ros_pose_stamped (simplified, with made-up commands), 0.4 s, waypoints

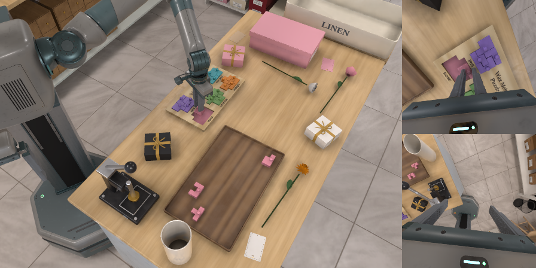R 520 1 402, 0 0 -100, 0 -100 0, 128. L 223 645 33, 0 0 -100, -99 -14 0, 20. Base. Camera 1048 244 1142, -51 25 -82, 45 89 0
right_pose: {position: {x: 0.5202, y: 0.0013, z: 0.4016}, orientation: {x: 1.000, y: 0.000, z: -0.001, w: 0.001}}
right_gripper: {position: 0.1280}
left_pose: {position: {x: 0.2230, y: 0.6449, z: 0.0330}, orientation: {x: 0.754, y: -0.657, z: -0.002, w: 0.002}}
left_gripper: {position: 0.0196}
base: {forward: 0.0000, left: 0.0000, turn_left: 0.000}

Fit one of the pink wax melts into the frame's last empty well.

right_pose: {position: {x: 0.5203, y: 0.0018, z: 0.4015}, orientation: {x: 1.000, y: 0.000, z: 0.000, w: 0.000}}
left_pose: {position: {x: 0.2275, y: 0.6426, z: 0.0580}, orientation: {x: 0.749, y: -0.662, z: -0.003, w: 0.000}}
left_gripper: {position: 0.0197}
base: {forward: 0.0000, left: -0.0001, turn_left: -0.001}
